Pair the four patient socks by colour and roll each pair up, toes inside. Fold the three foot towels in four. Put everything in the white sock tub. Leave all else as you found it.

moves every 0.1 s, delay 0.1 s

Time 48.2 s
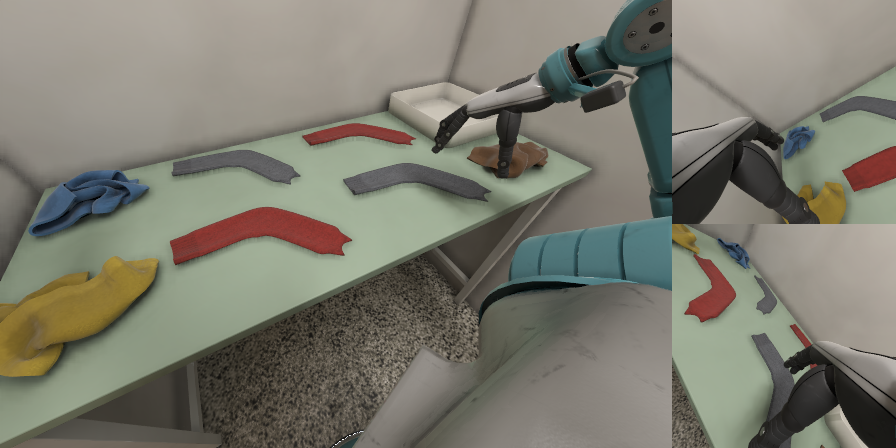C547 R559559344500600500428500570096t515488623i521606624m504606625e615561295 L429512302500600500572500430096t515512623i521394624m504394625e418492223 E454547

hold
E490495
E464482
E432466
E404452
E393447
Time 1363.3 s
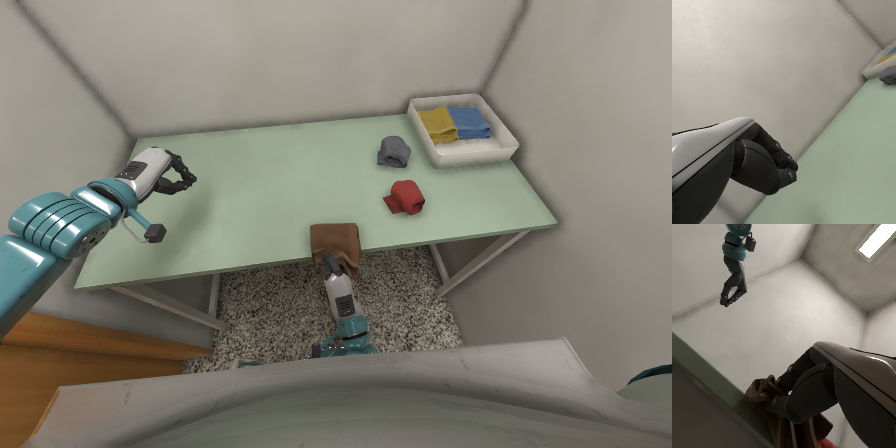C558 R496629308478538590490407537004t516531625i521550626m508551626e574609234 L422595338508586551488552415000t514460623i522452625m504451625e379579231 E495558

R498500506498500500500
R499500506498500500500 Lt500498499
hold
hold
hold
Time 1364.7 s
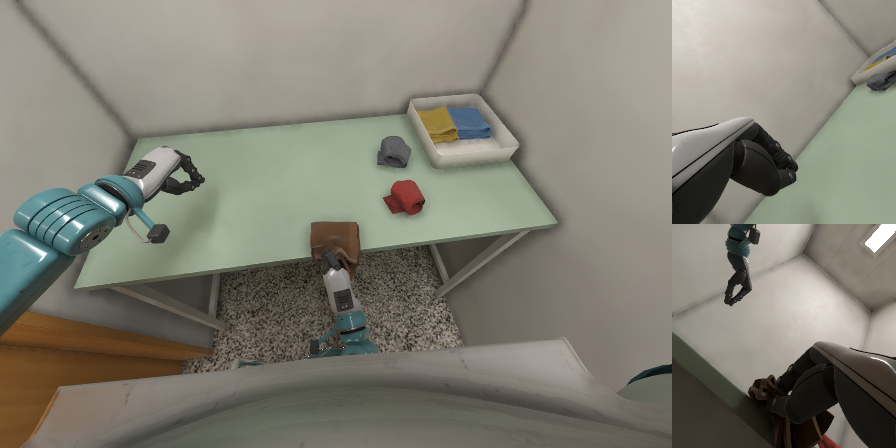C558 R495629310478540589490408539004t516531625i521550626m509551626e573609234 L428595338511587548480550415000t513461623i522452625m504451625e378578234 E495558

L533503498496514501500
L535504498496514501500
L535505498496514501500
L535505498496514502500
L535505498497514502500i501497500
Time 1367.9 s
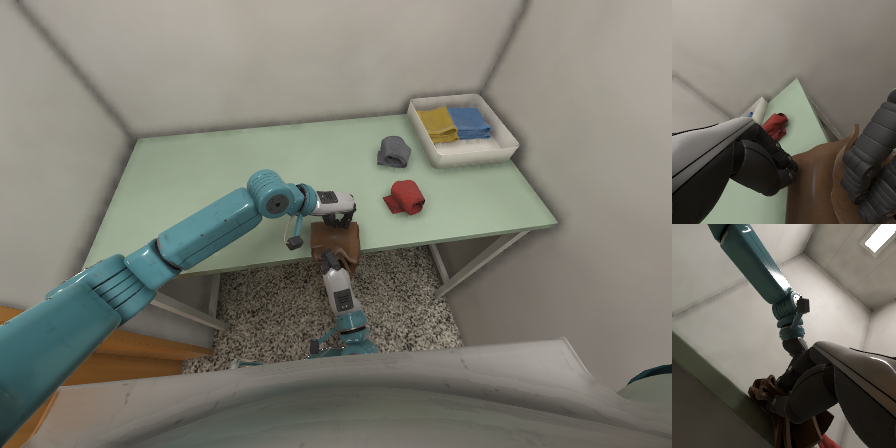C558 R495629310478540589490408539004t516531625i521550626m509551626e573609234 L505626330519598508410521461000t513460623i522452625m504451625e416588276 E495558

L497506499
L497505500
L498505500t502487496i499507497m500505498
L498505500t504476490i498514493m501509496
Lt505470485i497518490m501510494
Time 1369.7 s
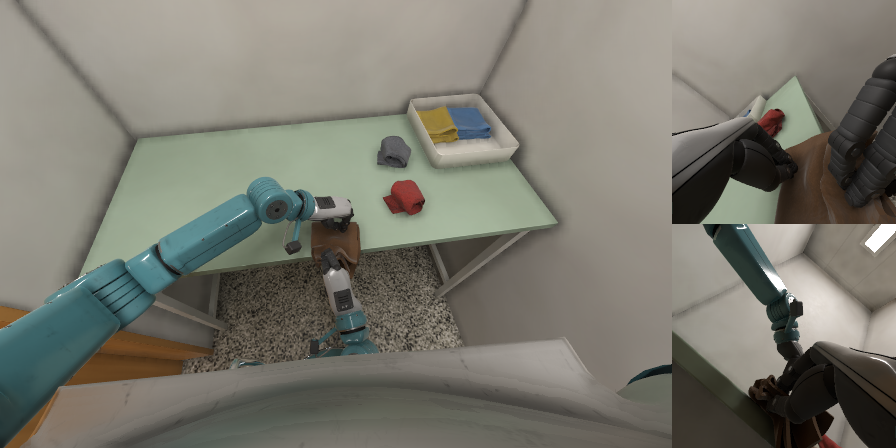C558 R495629310478540589490408539004t516531625i521550626m509551626e573609234 L504630330519598508410521461000t512455622i521454624m505450626e416589274 E495558

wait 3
L500501501
hold
L500501502
L499501503
L499501504
L499501505
L499501505
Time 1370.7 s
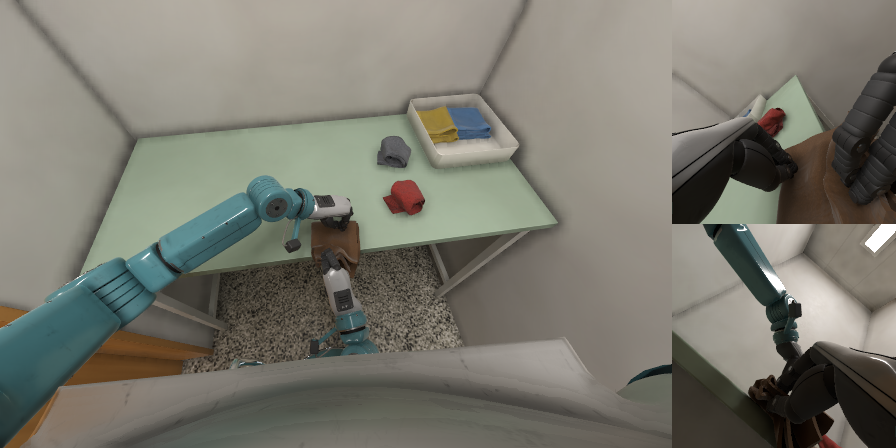C558 R495629310478540589490408539004t516531625i521550626m509551626e573609234 L503630331519598508410521461000t512455622i521453624m505450626e416589275 E495558

L499501505
L499501504
L499502504
L499501504
L499501505
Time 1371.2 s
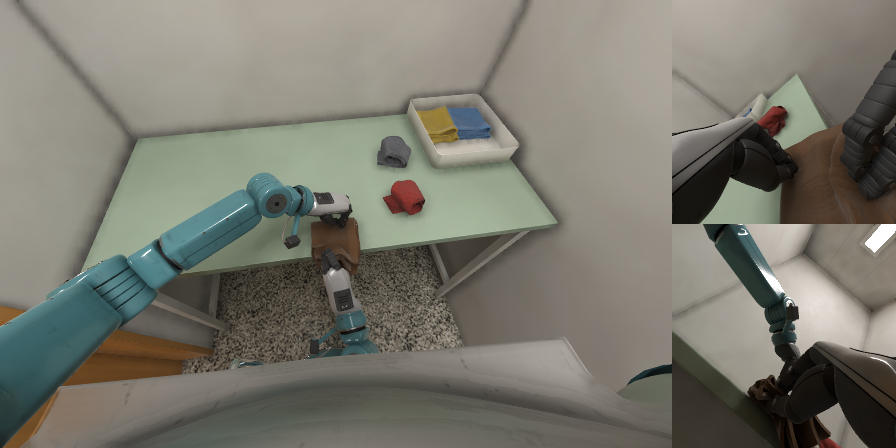C558 R495629310478540589490408539004t516531625i521550626m509551626e573609234 L503630333519598508410521461000t512455622i521453624m505450625e417588276 E495558

L499501505
L499501505
L498501504
L499501504
L499501503
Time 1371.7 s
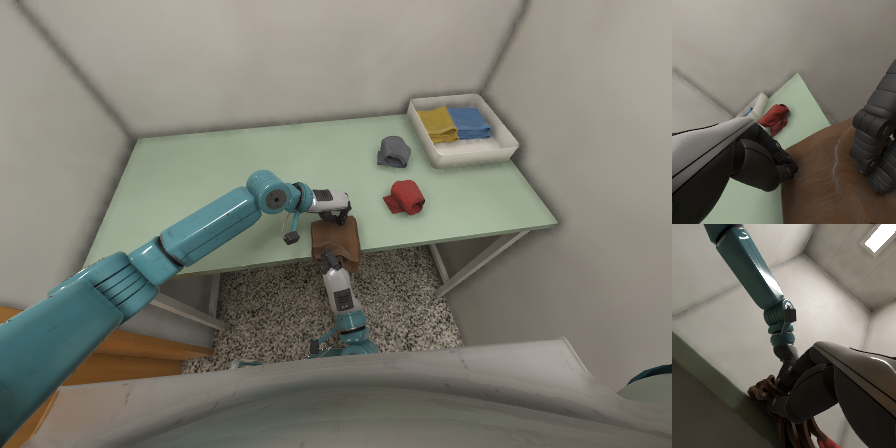C558 R495629310478540589490408539004t516531625i521550626m509551626e573609234 L502630335519598508410521461000t512455622i521453624m505450625e417587277 E495558

hold
hold
R500501500499500500500t504536485 L500501501
Rt502523492i499491496m496499498
Rt500495500i500521503m496518501
Rt500475500i500534501m497536501
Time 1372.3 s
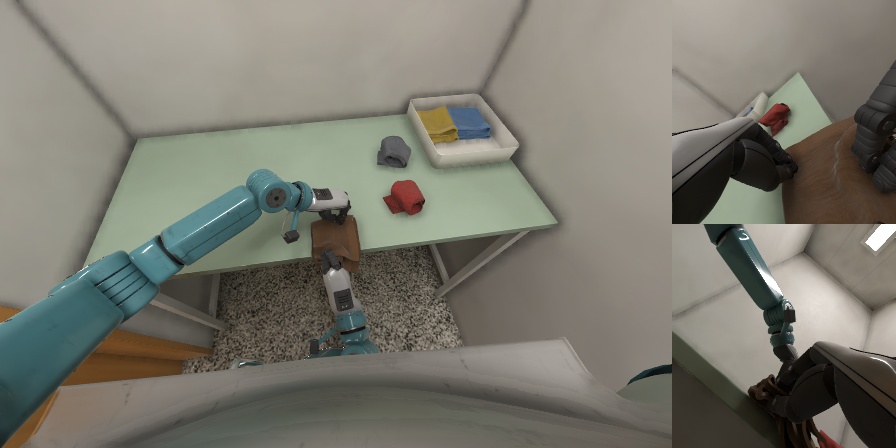C558 R495629310478541589490409540006t515531625i522552626m506553626e573609234 L502630336519598508410521461000t512455622i521454624m505450625e417587277 E495558

Rt500471499i499535498m498530499
Ri499524496m499520498
Rt500492499i499510498m500508499
Ri500502500
hold
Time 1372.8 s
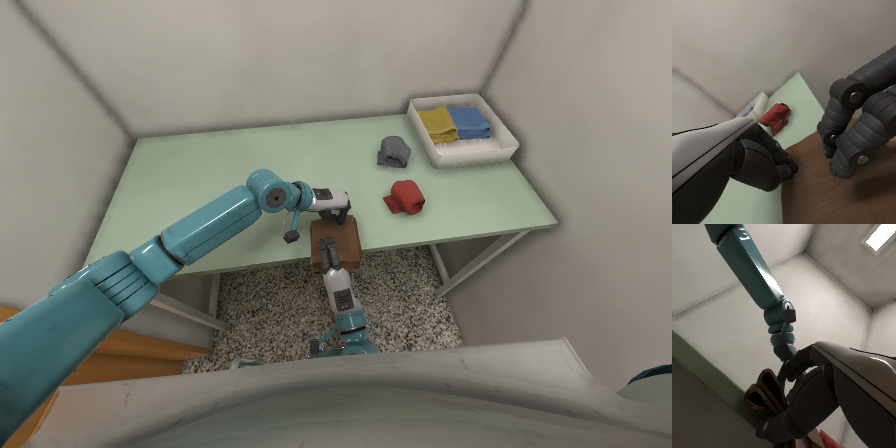C558 R495630310478541589490409540071t515504624i521590625m504589625e573609234 L502630336519598508410521461000t512455622i521454624m505450626e417587277 E495558

hold
R500500499
R500500498
R501500496501500500500
R502501494502499500500
R504502491503498501500
R506503489505497501500
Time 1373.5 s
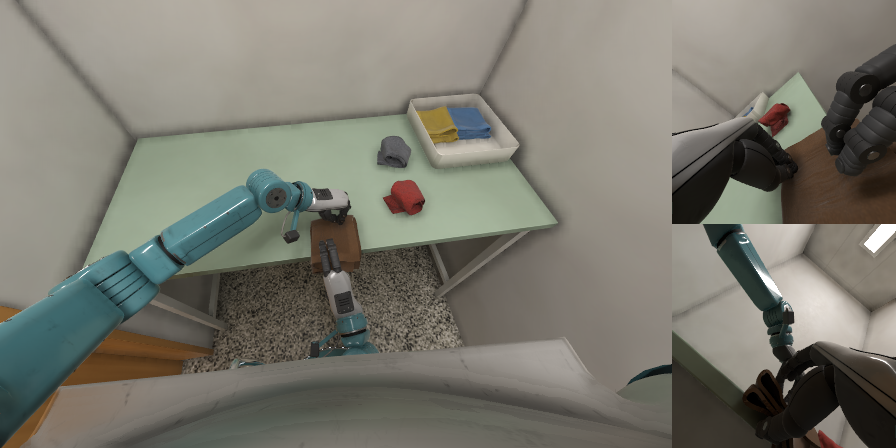C558 R495630308478540589490408539070t515504624i521590625m504589626e574609233 L502630336519598508410521461000t512455622i521454624m505450626e417587277 E495558

R507504488506497501500
R507504489507498502500
R508506489508499502500
R509507490508499502500
R509508492508499502500
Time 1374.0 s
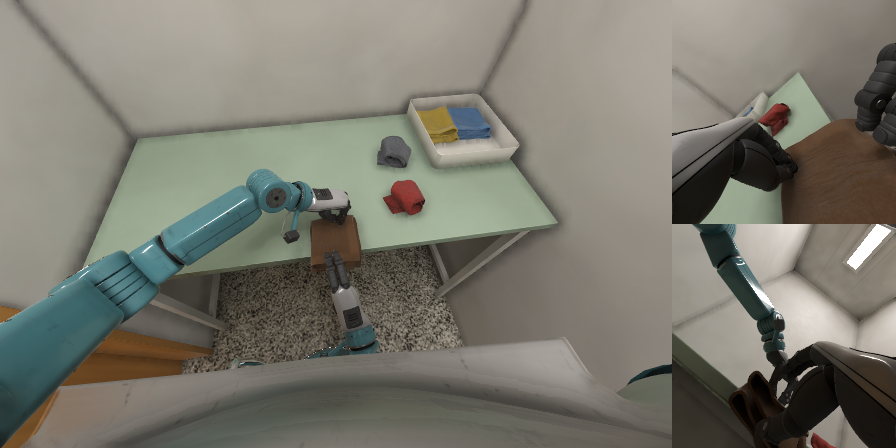C558 R499631302473529592491404528070t515504624i521590625m504589626e577608234 L502630336519598508410521461000t512455622i521454624m505450626e417587277 E495558

R507507495506499502500
R505506496505499502500
R503504498
hold
R500500500
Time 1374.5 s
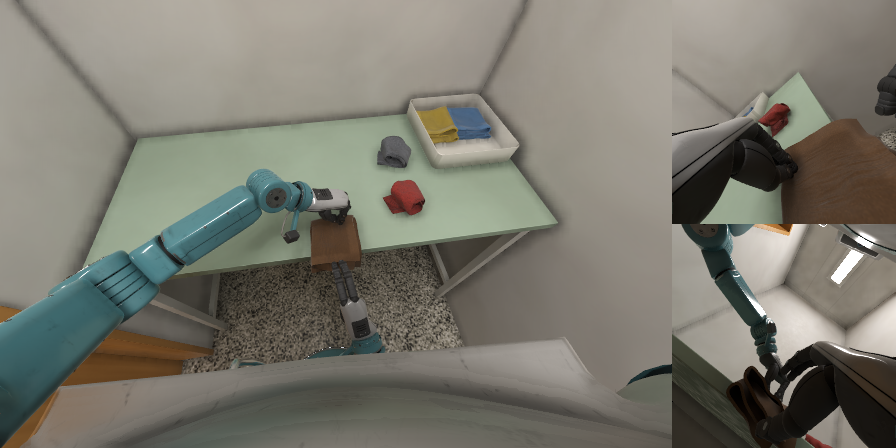C558 R502634299471518594494402517070t515504624i521590625m504589626e576609236 L502630336519598508410521461000t512455622i521454624m505450626e417587277 E495558

R500500500500500500500
hold
hold
L500501501
hold
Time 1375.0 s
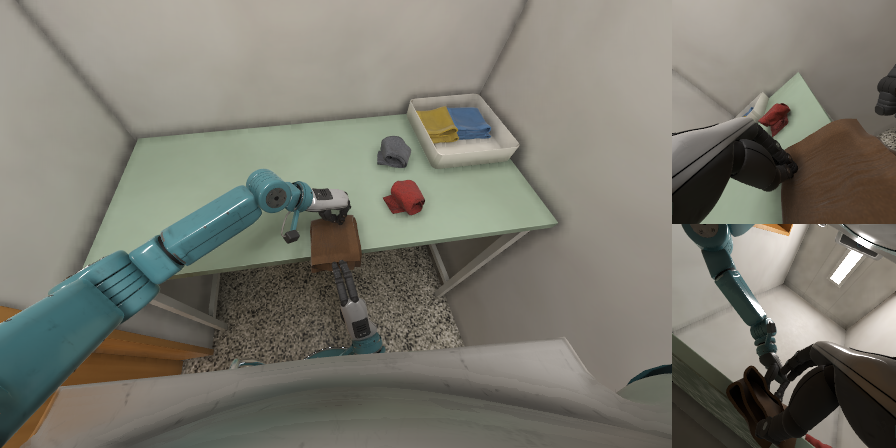C558 R502634299471518594494402517070t515504624i521590625m504589626e576609236 L502630336519598508410521461000t512455622i521454624m505450626e417587277 E495558

L499501503
L499501503
L499501504
L499501503
L499501503
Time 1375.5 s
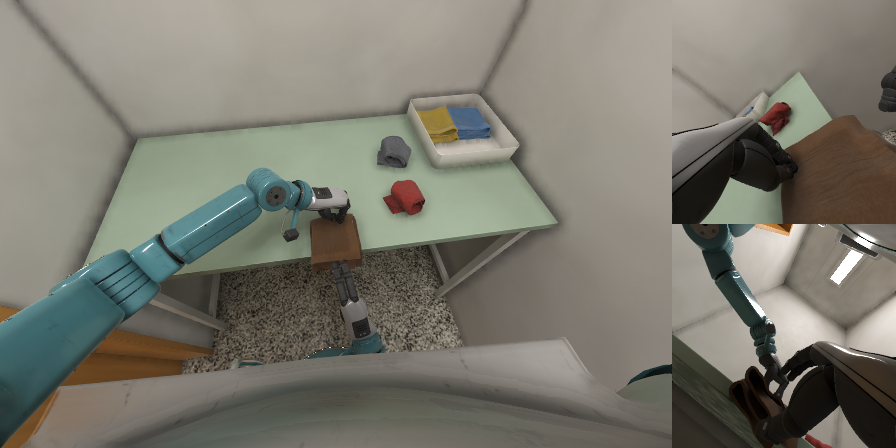C558 R502634299471518594494402517070t515504624i521590625m504589626e576609236 L502630337519598508410521461000t512455622i521454624m505450626e418587277 E495558

hold
hold
hold
hold
R500501501501500500500t500495500i500505500m500506500
R501502503t500493500i500507500m500507500
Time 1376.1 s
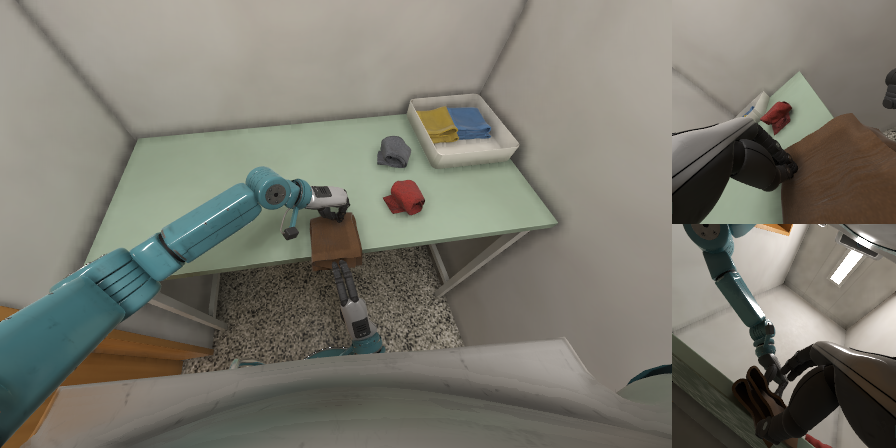C558 R502634299471518594494402517070t515504624i521590625m504589626e576609236 L502630338519598508410521461000t512455622i521453624m505450626e418587278 E495558

R502503504501499501500
R503503505502499501500
R502503505502499501500
R501503505
R501502506501499501500
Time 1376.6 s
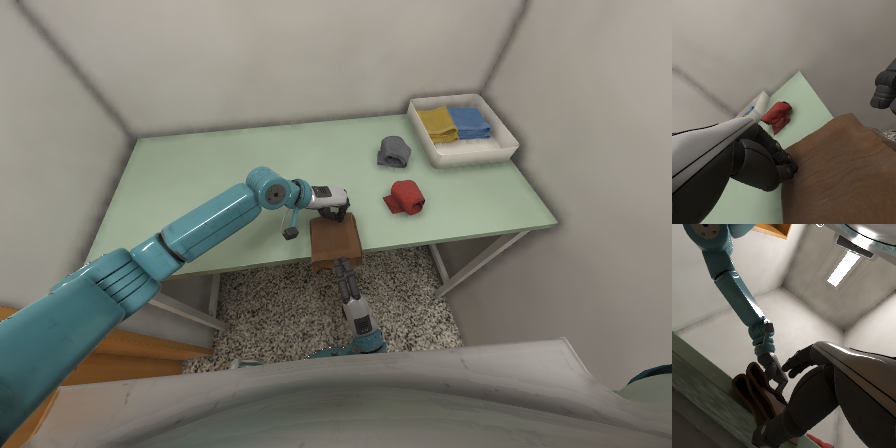C558 R503635301469515594495401514084t515497624i521596625m504596626e575609238 L502630338519598508410521461000t512455622i521454624m505450626e418587278 E495558

R501502506502499500500
R501501506
R501501506501500500500
R501500506501500501500
R500500506501500501500
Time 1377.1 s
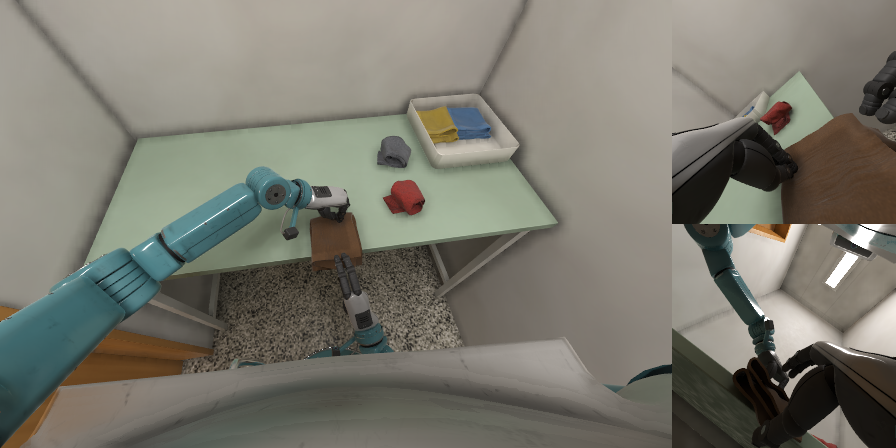C558 R504636304468513594495401512084t515497624i521596625m504596626e574609241 L502630338519598508410521461000t512455622i521453624m505450626e418587278 E495558

R500501506501500500500
R500501506501500500500
R500500506501499501500
R500500506501499501500
R500500506
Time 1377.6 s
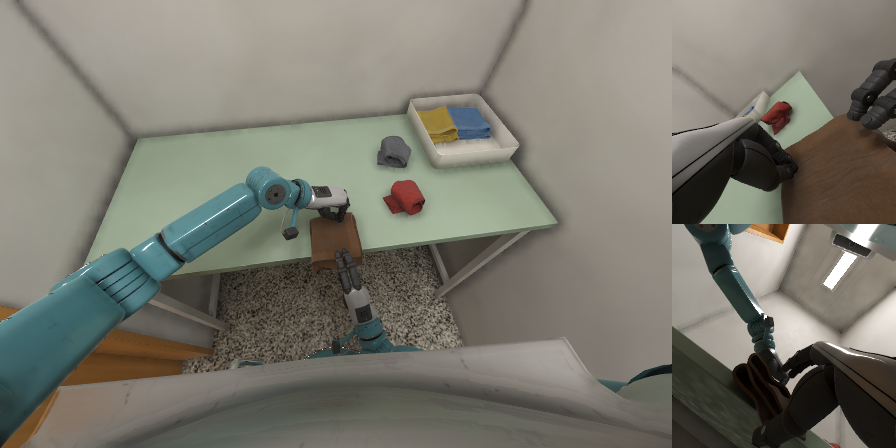C558 R504636307467510594497401510084t515497624i521596625m504596626e572609243 L502630338519598508410521461000t512455622i521453624m505450626e418587278 E495558

R500500506501500500500
R500500506
R500500506501500500500
R500501507
R499501507
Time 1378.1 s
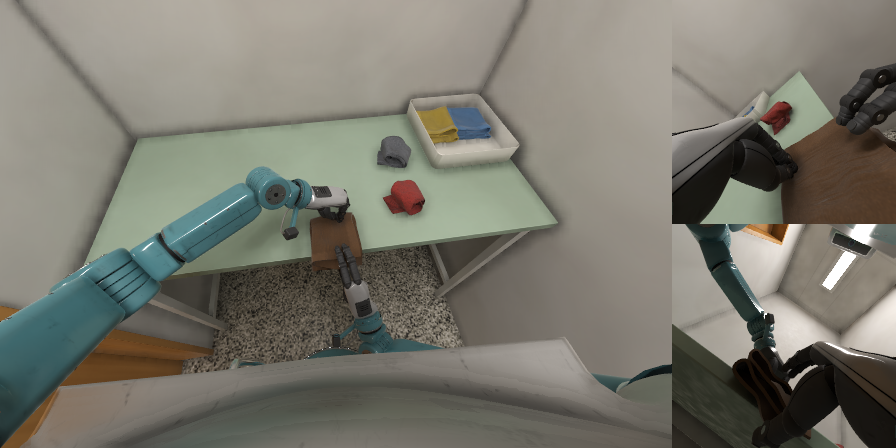C558 R503636310467509594497400508084t515497624i521596625m504596626e571609246 L502630338519598508410521461000t512455622i521453624m505450626e418587278 E495558

R499500506501500500500
R499500505
R499500506
R499500506500500501500
R499500506
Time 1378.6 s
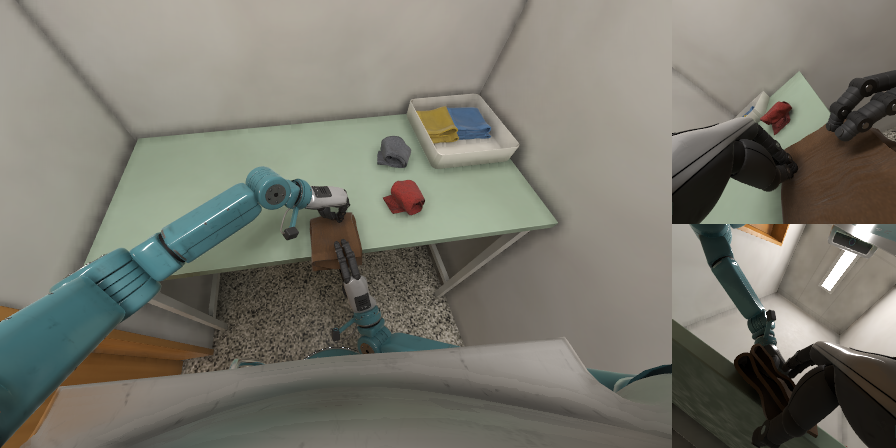C558 R503636314467507594497400507084t515497624i521596625m504596626e569609248 L502630338519598508410521461000t512455622i521453624m505450626e418587278 E495558

R499500505
R500500504
hold
hold
hold
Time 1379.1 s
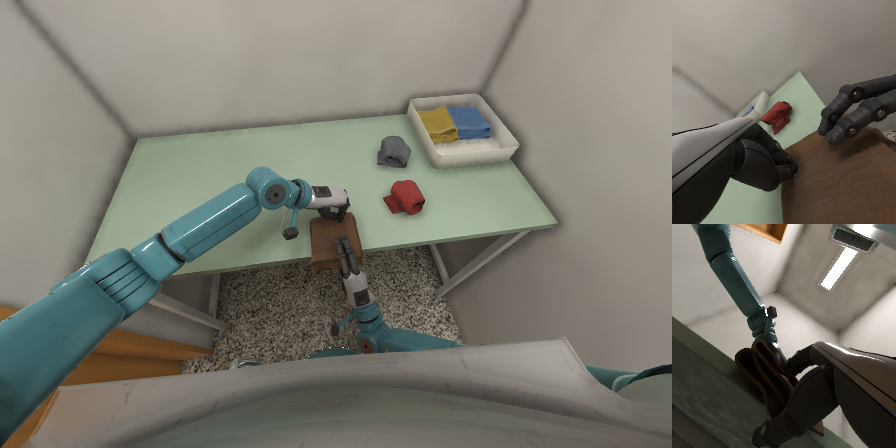C558 R503636316467507594498400507084t515497624i521596625m504596626e568609249 L502630338519598508410521461000t512455622i521453624m505450626e418587278 E495558

hold
R500499499
R500498498
R500496498500501499500
R500495498
R500495498500501500500
R500495497
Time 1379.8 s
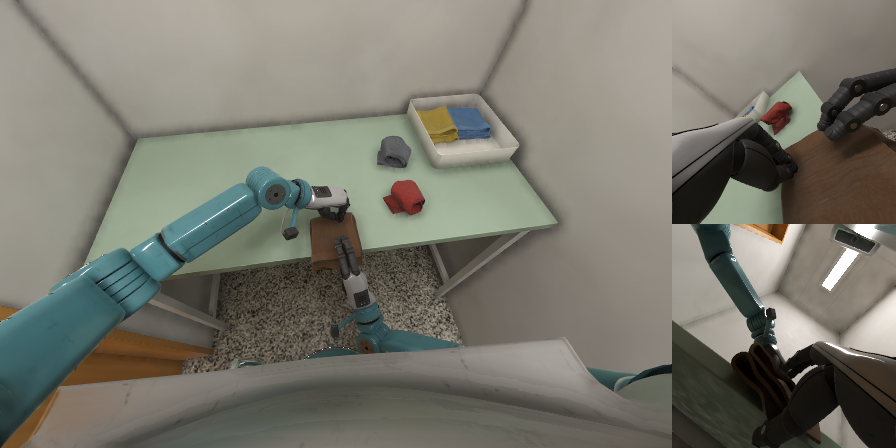C558 R503634315468507594497400507084t515497624i521596625m504596626e570609248 L502630338519598508410521461000t512455622i521454624m505450626e418587278 E495558

R501495497
R501496496
R501496496
R500496496
R500496496
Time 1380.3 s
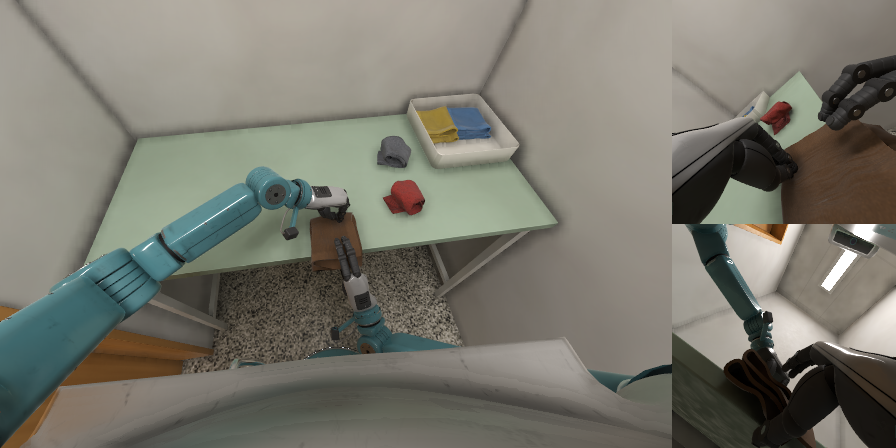C558 R503632313468507594497400507084t515497624i521596625m504596626e572609247 L502630338519598508410521461000t512455622i521453624m505450626e418587278 E495558

R501495497
R501494498
R500495499
R500496499
hold
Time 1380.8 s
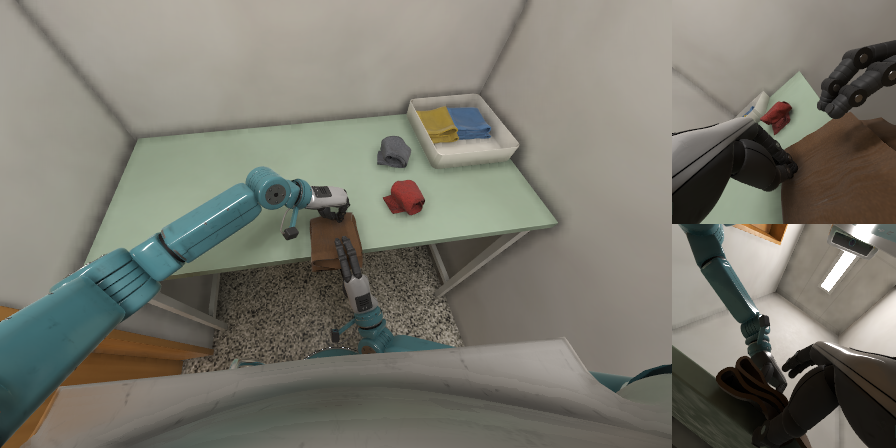C558 R503629312468507594497400507084t515497624i521596625m504596626e575609246 L502630338519598508410521461000t512455622i521454624m505450626e418587278 E495558

R500499500
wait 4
R501500500
R502500500
R503500500500501500500
R504499500
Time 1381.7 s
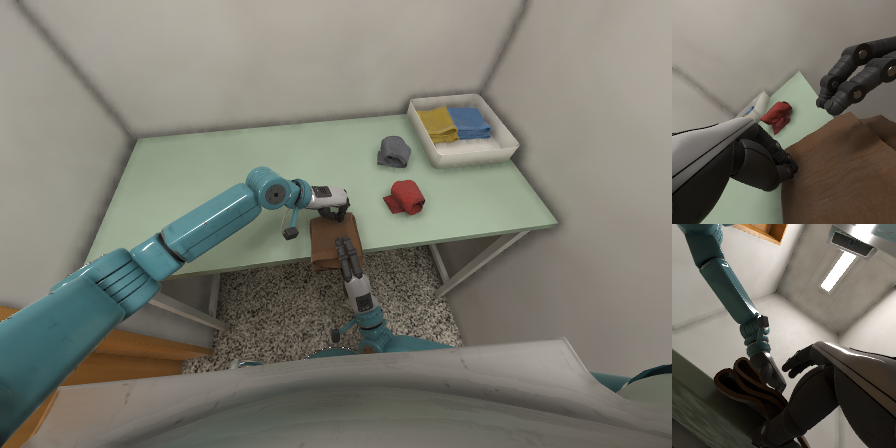C558 R504629312468507594497400507084t515497624i521596625m504596626e575608245 L502630338519598508410521461000t512455622i521453624m505450626e418587278 E495558

R505499499500501500500
R506499499500501500500
R506498500
R505498500
R505498500
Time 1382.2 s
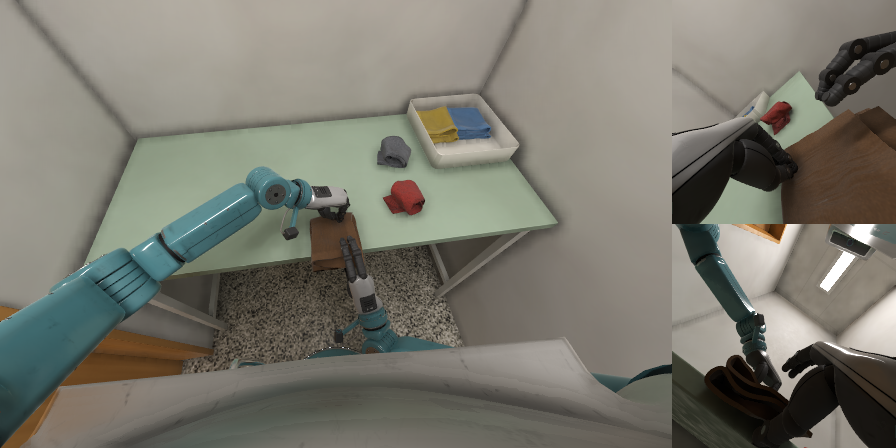C558 R506628311470507595498400507084t515497624i521596625m504596626e578608245 L502630338519598508410521461000t512455622i521454624m505450626e418587278 E495558

R505497500
R504496500
R502496501
R501497501
R500497501
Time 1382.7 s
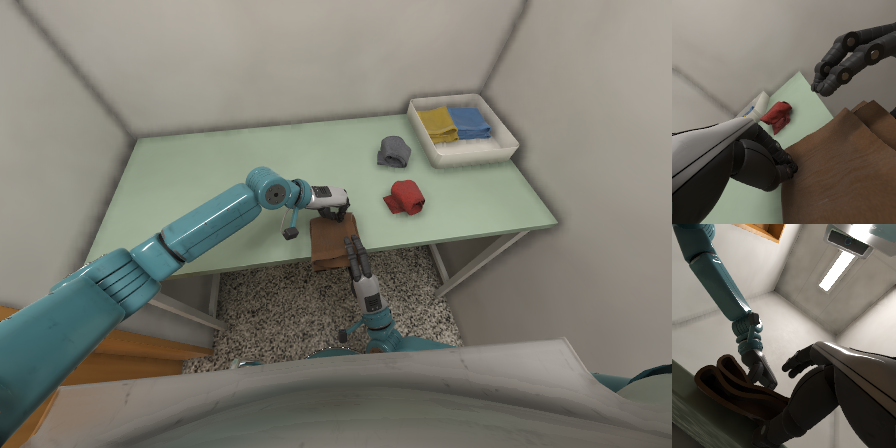C558 R509626311470507595498400507084t515497624i521596625m504596626e580607244 L502630338519598508410521461000t512455622i521454624m505450626e418587278 E495558

R500498501
hold
hold
hold
Rt500505500i500495500m500496500
R499501500
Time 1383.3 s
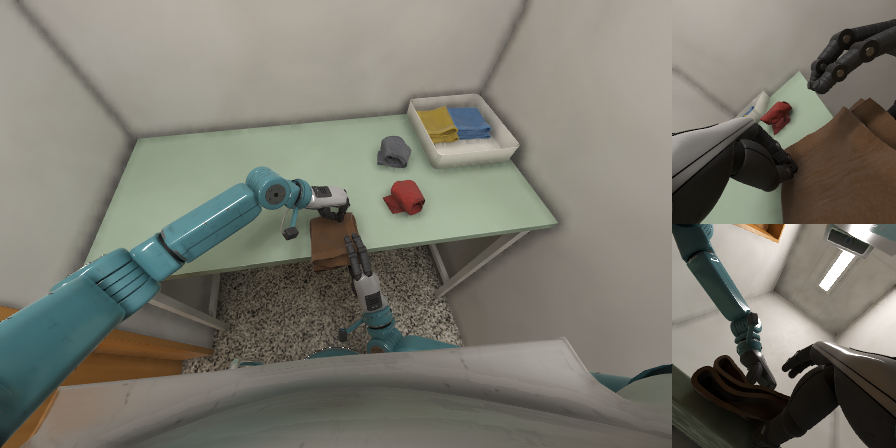C558 R509626312470507595498400507084t515497624i521596625m504596626e581607244 L502630338519598508410521461000t512455622i521454624m505450626e418587278 E495558

R499502500t500505500i500495500m500495500
R500503500t499505500i500495500m500495500
R500502500t499505500i500495500m500495500
R499502500t500505500i500495500m500495500
R499502501t500504500i500495500m500495500
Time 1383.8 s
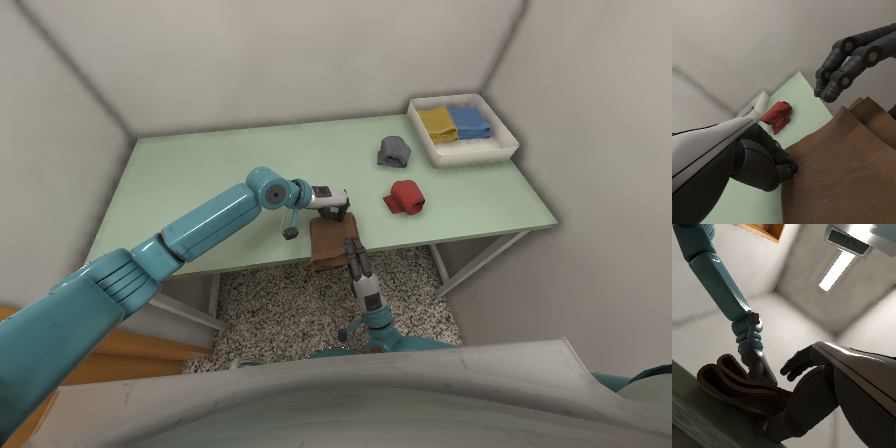C558 R508626311470507595498400507067t515505624i521587625m504588626e580607244 L502630338519598508410521461000t512455622i521454624m505450626e418587278 E495558

R500502501t500504500i500495500m500495500
R500502500t500504500i500495500m500495500
R500502500t500504500i500495500m500495500
R499502500t500504500i500495500m500495500
R499502501t500504500i500495500m500495500
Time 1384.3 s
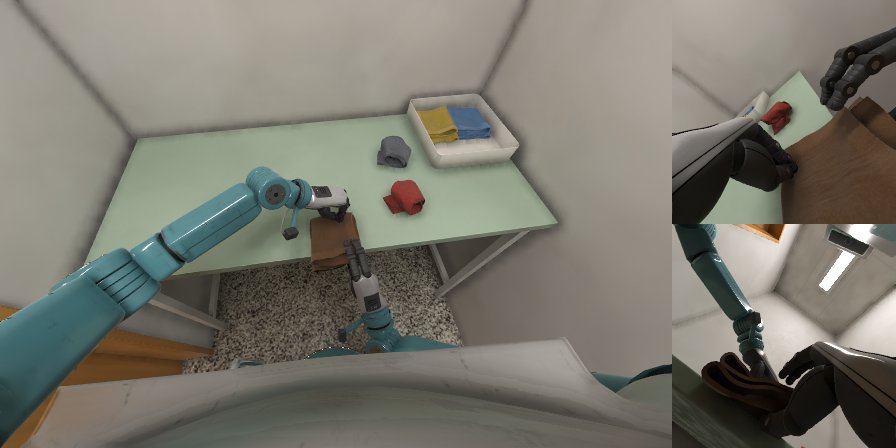C558 R508628312470507595498400507053t515511624i521579625m504580626e579608245 L502630338519598508410521461000t512455622i521454624m505450626e418587278 E495558

R499503501t500504500i500495500m500494500
Rt500504500i500495500m500494500
R500502500t500504500i500495500m500494500
R500502500t500504500i500495500m500494500
R500502500t500505500i500495500m500494500
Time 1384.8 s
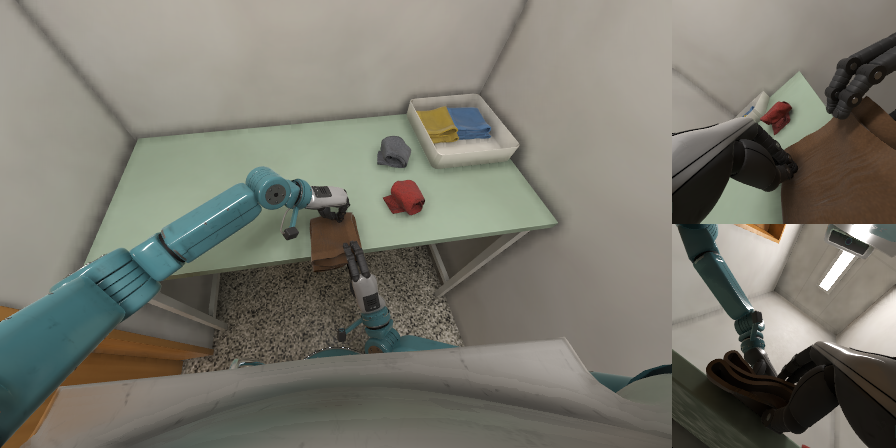C558 R508629312470507595498400507039t515517624i521572625m505571626e578608245 L502630338519598508410521461000t512455622i521454624m505450626e418587278 E495558

R499502500t500505500i500495500m500494500
R499502500t500505500i500495500m500494500
R500502501t500505500i500495500m500494500
R500503501t500505500i500495500m500494500
Rt500505500i500494500m500494500
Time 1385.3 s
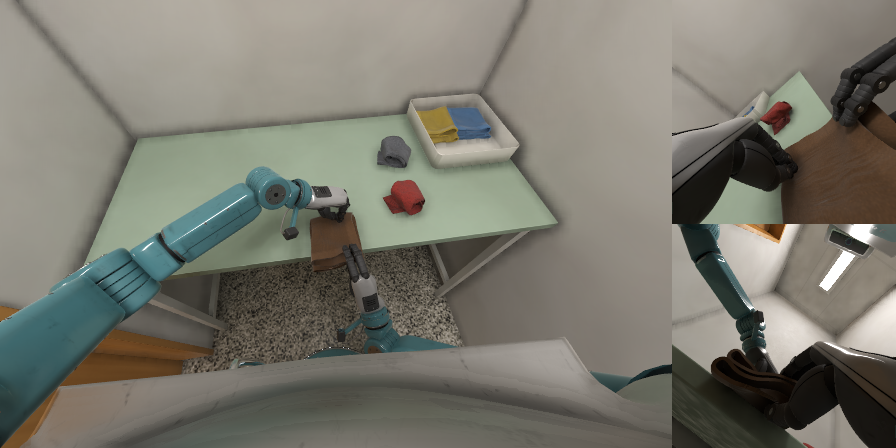C558 R508630312469507595498400507024t515524625i521564626m505562626e577608245 L502630338519598508410521461000t512455622i521454624m505450626e418587278 E495558

R499502500t500505500i500494500m500494500
R499502500t500506500i500494500m500494500
R500502500t500506500i500494500m500494500
R500502500t500507499i500493499m500493499
R499502501t500504499i500492499m500493499
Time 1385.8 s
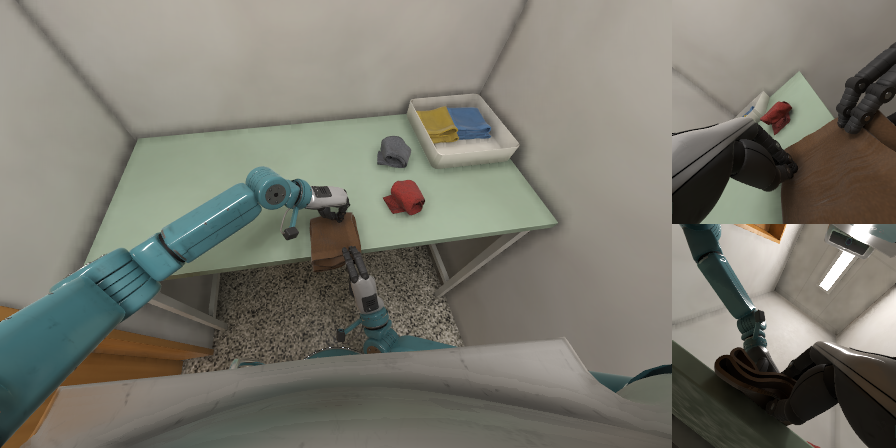C558 R508631312470507595498400507012t515528625i521557626m505554627e576608245 L502630338519598508410521461000t512455622i521454624m505450626e418587278 E495558

R499502501i500493499m500493499
R500502501i500493498
R500503500t501513497i499493497m500496497
Rt502526492i498487494m500492495
Rt504537486i497480490m501488492
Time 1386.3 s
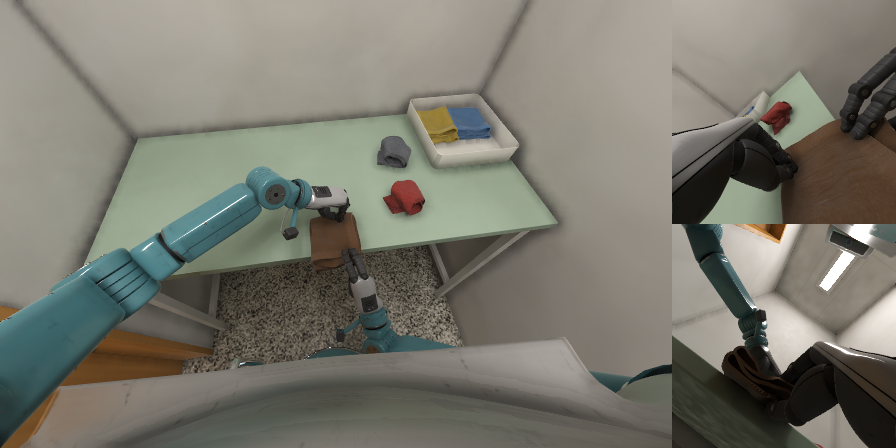C558 R507632312470507595498400506008t515527625i521551625m504551627e575608246 L502630338519598509410521461000t512455622i521454624m505450626e418587278 E495558

Rt505537484i498478489m501487492
Rt505536485
hold
Rm499486492
hold
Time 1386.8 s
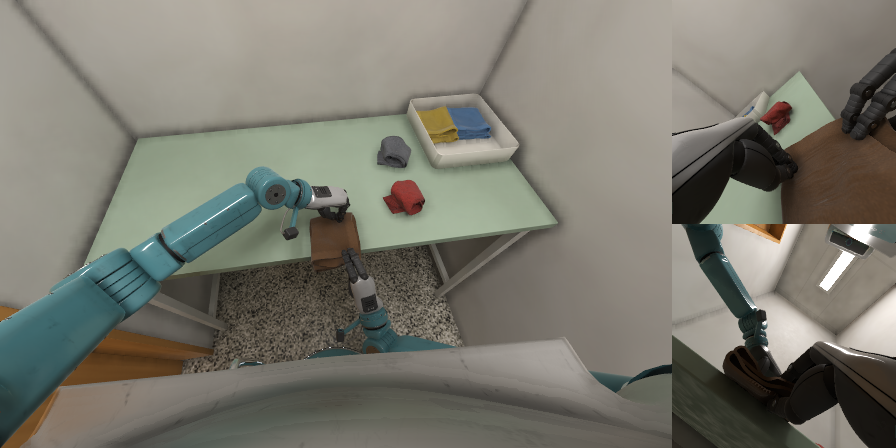C558 R507632312470507595498400506005t515531625i521551625m507551626e575609246 L502630338519598508410521461000t512455622i521454624m505450626e418587278 E495558

hold
L499494500
L498488500
L495480500500500499500
L491473499
L484469499500498498500
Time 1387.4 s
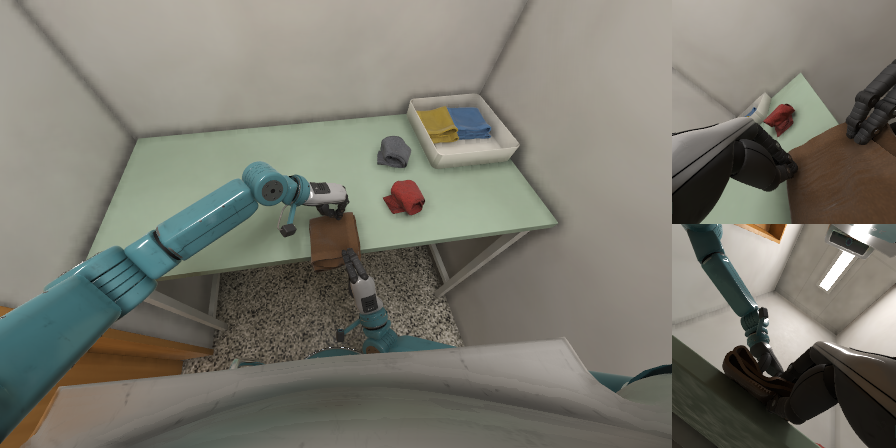C558 R507632312470507595498400507005t516531625i521550625m508551626e575608246 L501626337519598508411521460000t512454622i521454624m505450626e416586278 E495558

L478470498501496497500
L472471497501494496500
L469473497502493496500t506475487i498516491m500510494
L466475497502492496500
L466477497502491496500t506480491i498513493m500508495
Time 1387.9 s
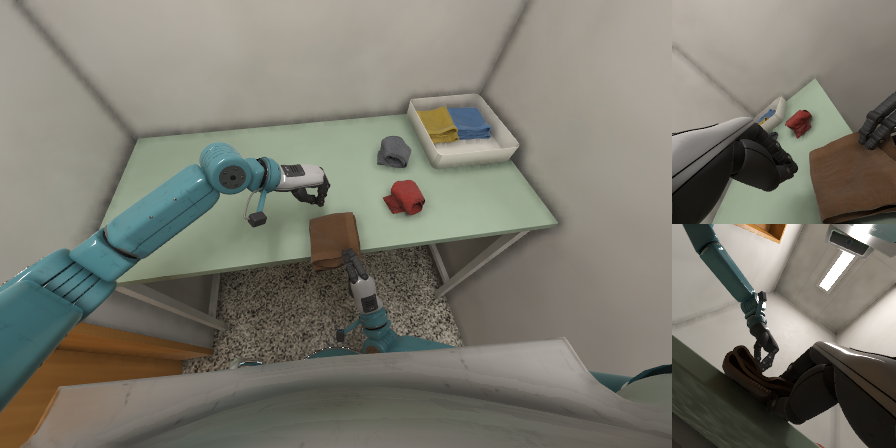C558 R507632312469507595498400507005t516531625i521551625m508551626e575609246 L489610337523596512415527454000t512454622i521454624m505450626e404582274 E495558

L466480497502491496500t504489495i500507497m499505497
L466483497502492496500t502497498i500502499m498503498
L466484497503492496500t501503500i500498501m499500500
L465484496503491497500
L464485496503490497500
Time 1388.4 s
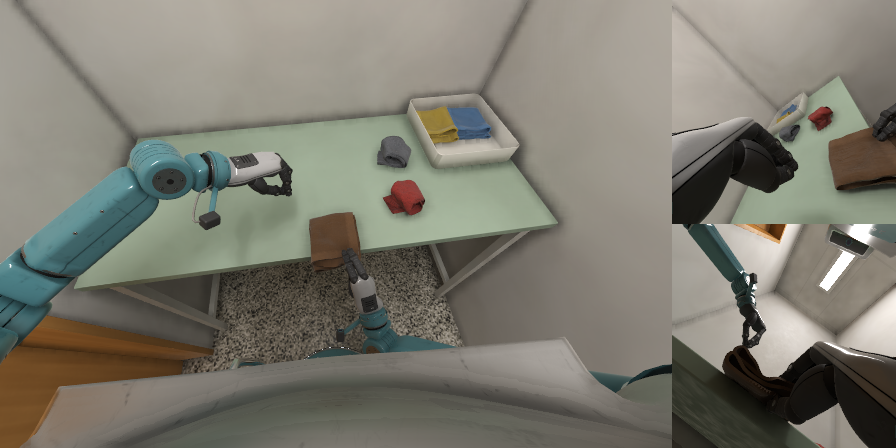C558 R507632312469507595498400507005t516531625i521550625m508551626e575609246 L471600335528594521426535443000t513456622i522451625m503449625e389578263 E495558

L463486496503490497500
L462488495503490497500
L462490495503490497500m500501500
L464492495503490497500
L467494496503491497500
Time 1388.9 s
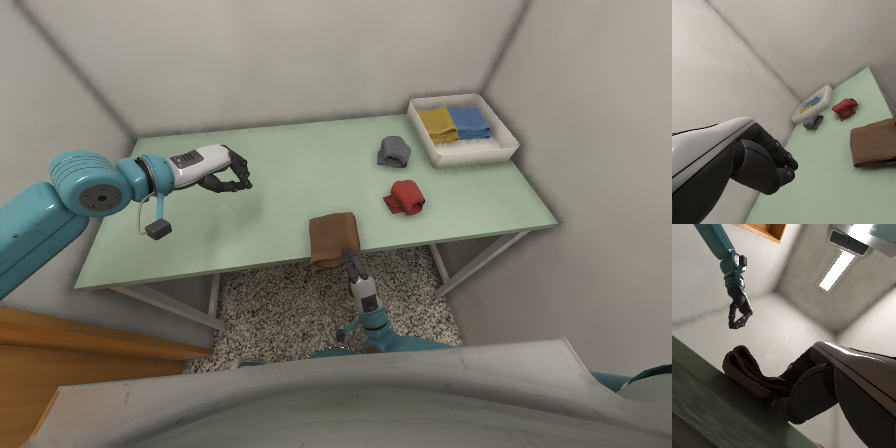C558 R507632312469507595498400506005t516531625i521550625m508551626e575609246 L451592333528591531439542433000t513457622i522450626m504449626e377570248 E495558

L474496497502493498500m500501499
L482498498502495499500
L491499499
hold
L499500500
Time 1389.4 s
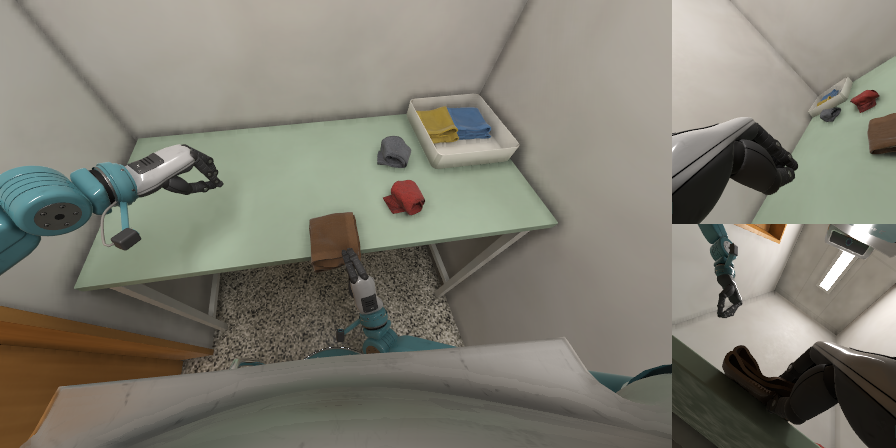C558 R507632312469507595498400506005t516531625i521550625m508551626e575609246 L439590332527588538449547428000t513457622i522450626m504449625e371563238 E495558

Li500501499
hold
R500498500499501500500 Lm501501499
R500495498498501500500
R501491497496500499500
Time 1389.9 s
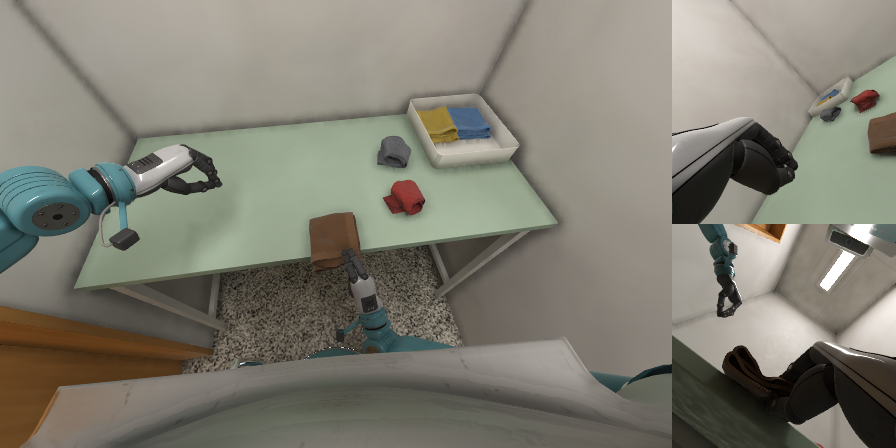C558 R507632312470507595498400507005t516531625i521550625m508551626e575608245 L439590332527588538449547428000t513457622i523450625m504449625e371562238 E495558

R502488497493500498500
R501486499491500497500
R500486502490501497500
R500487505490501496500
R500489507489501496500t504536485
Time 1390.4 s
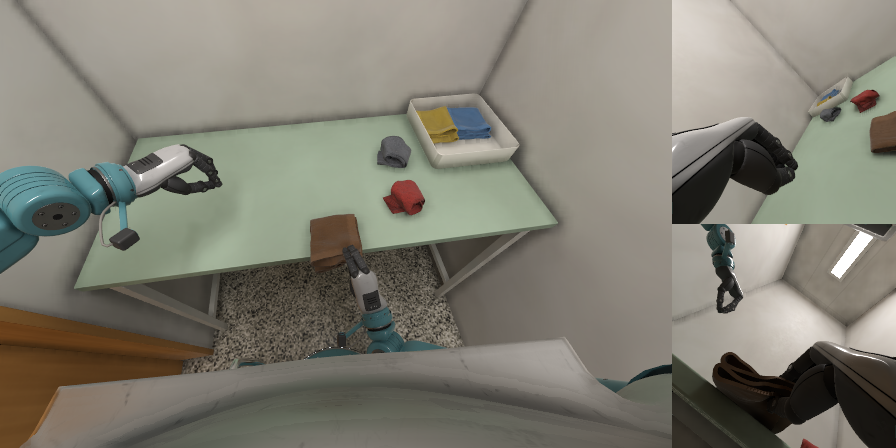C558 R507626311472521594495402520005t515530625i521550625m508551626e583607241 L438590331527588538448547428000t513457622i523450625m504449625e370563238 E495558

R499490509489501497500
R499490510489501497500 Lt501499500
R499490510489501497500 Li499501500m500502500
R500490510489501497500
R500489511488502497500
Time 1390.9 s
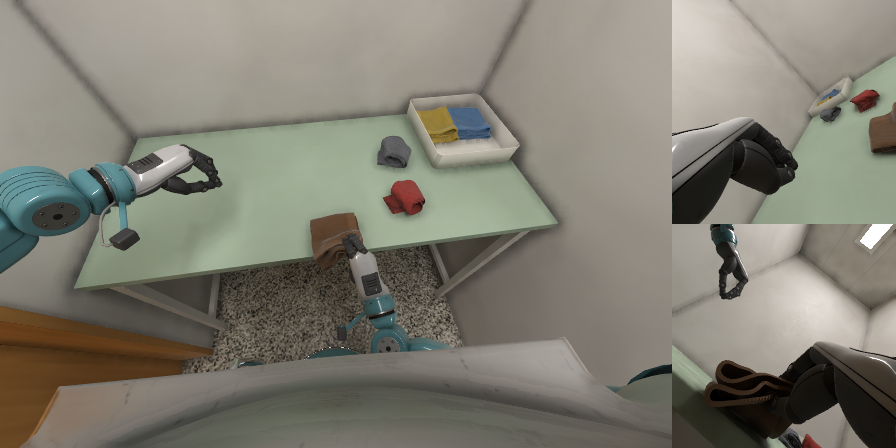C558 R508621316475541588489409540005t515530625i521550625m508551626e588605238 L439590332527588538449547428000t513457622i522450625m504449625e371562238 E495558

R500488512488502497500m497486493 Lt501499500
R500487512489502497500
R500487513489502497500
R500487514488503497500m499485492
R500487515488503497500i497478489
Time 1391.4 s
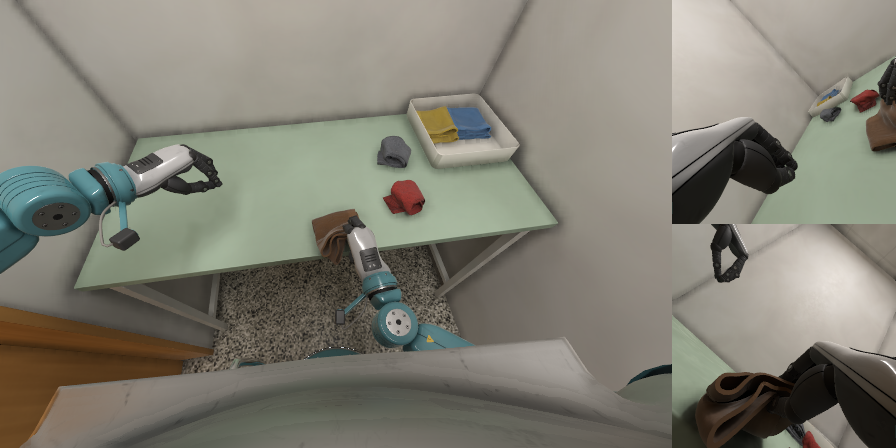C558 R508616322481560578486420558005t515530625i521550625m506551626e586606236 L439590332527588538449547428000t513457623i522450625m504450626e371562238 E495558

R500487514488502497500
R501486515489502497500t505537484
R501486515489502498500t505538484i497478489
R501486515489503498500
R501485514489503498500
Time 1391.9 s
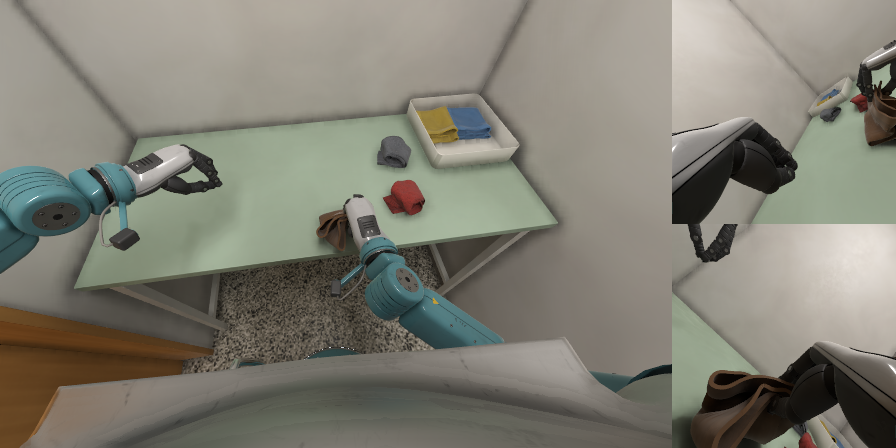C558 R508610329487576564486435574004t514530625i521549625m502549626e580608244 L438590331527588538448547428000t513457623i522450625m504450626e370563238 E495558

R501484514490502498500
R502484514490502498500i497478489
R504483515490502498500
R504482515490502499500
R504481515490502499500t505540483m503487493e488490534
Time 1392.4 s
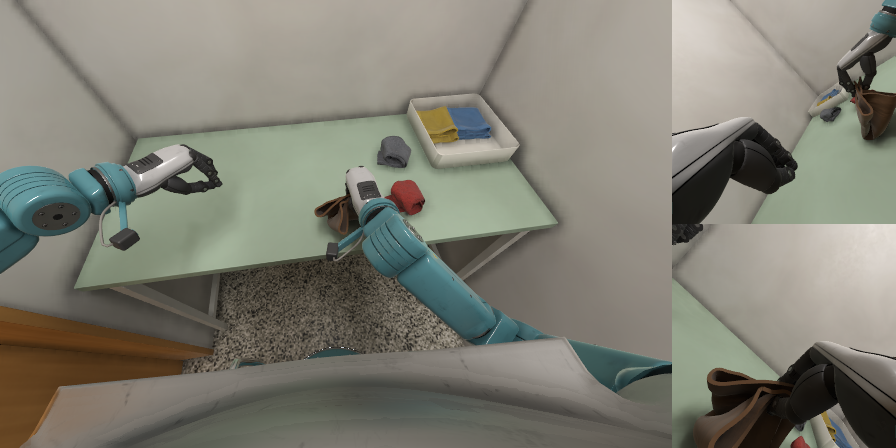C558 R509602336492587549487450586004t514529625i521548625m502549626e572607257 L438590331527588538448547428000t513457623i522450625m504450626e370563238 E495558

R505482515491502498500e495486538
R506482515492502498500e496485535
R507483514493502499500e497485530
R506484513494502500500e501483528
R508485513495502500500e504484525
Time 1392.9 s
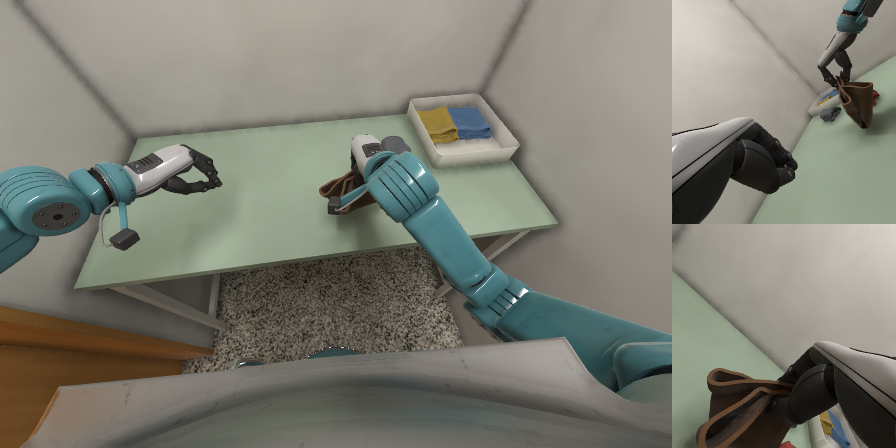C558 R512593343495593535489464593004t514529625i521547625m504549626e568601274 L438590331527588538448547428000t513457623i522450625m504450626e370563238 E495558

R510486514496502499500e502487520
R511487513497502499500
R512488513497501500500 Li500501500
R514488513497501500500
R515489513
